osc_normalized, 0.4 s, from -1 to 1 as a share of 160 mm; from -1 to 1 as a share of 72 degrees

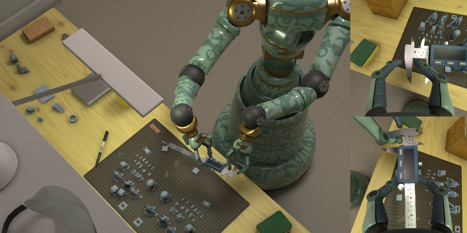R 514 -277 131, 50 45 -74, 83 -48 27, 24, tips 0 -18 96, 0 17 96. L 543 -196 132, 65 -30 -70, -50 -86 -9, 19, tips 0 15 96, 0 -15 97. Camera 1278 -300 1629, -52 -5 -85, -3 100 -4

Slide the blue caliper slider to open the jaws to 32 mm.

[0.000, 0.000, 0.000, 0.000, 0.000, 0.000, 0.77, 0.000, 0.000, 0.000, 0.000, 0.000, 0.000, 0.000, 0.000, 0.000, 0.000, 0.000, 0.000, 0.80, 0.000, -0.028, -0.005, 0.000, 0.039, 0.000]
